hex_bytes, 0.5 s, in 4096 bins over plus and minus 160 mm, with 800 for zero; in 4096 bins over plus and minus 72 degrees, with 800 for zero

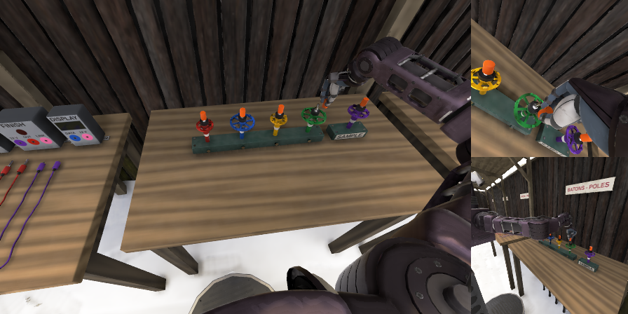R 288 367 514, 0 100 0, -5 0 100, 8, tips 12 28 104, 20 46 105, 5 51 105, -8 35 47, -18 35 43. Base. Camera 561, 0 79 62, 100 0 0

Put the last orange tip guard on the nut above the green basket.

87A91B812800800800FFF800800800800800800800800800800800800800800800800800800
